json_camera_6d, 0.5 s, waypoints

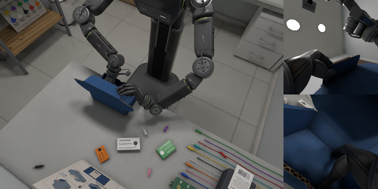R -176 -5 1069, -5 52 85, -49 73 -47, 81, tips 13 -10 103, 18 89 104, 3 91 105, -11 90 102, -23 87 86. L -105 -16 870, -97 8 -21, -4 86 51, 0, tips 14 -35 104, 18 -46 106, 4 -43 104, -11 -39 102, -23 -41 91. Base. Camera 1740, 3 -50 -86
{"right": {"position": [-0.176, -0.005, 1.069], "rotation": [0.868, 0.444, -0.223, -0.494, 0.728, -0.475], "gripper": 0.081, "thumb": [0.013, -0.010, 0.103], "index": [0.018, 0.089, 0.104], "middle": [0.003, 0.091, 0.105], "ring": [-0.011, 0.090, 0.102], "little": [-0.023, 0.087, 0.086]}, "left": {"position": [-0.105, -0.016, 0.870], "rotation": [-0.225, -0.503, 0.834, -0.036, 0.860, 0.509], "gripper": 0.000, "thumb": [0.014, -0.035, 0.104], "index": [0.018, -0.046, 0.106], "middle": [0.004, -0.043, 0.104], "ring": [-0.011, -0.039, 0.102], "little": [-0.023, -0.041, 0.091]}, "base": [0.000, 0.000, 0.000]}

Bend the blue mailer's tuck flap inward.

{"right": {"position": [-0.176, 0.000, 1.080], "rotation": [0.874, 0.433, -0.220, -0.484, 0.753, -0.446], "gripper": 0.073, "thumb": [0.011, -0.005, 0.104], "index": [0.018, 0.089, 0.104], "middle": [0.007, 0.084, 0.108], "ring": [-0.011, 0.091, 0.102], "little": [-0.024, 0.088, 0.086]}, "left": {"position": [-0.103, -0.028, 0.860], "rotation": [-0.235, -0.679, 0.695, 0.082, 0.699, 0.711], "gripper": 0.000, "thumb": [0.011, -0.056, 0.094], "index": [0.016, -0.030, 0.099], "middle": [0.004, -0.039, 0.102], "ring": [-0.010, -0.036, 0.100], "little": [-0.023, -0.041, 0.091]}, "base": [0.000, 0.000, 0.000]}
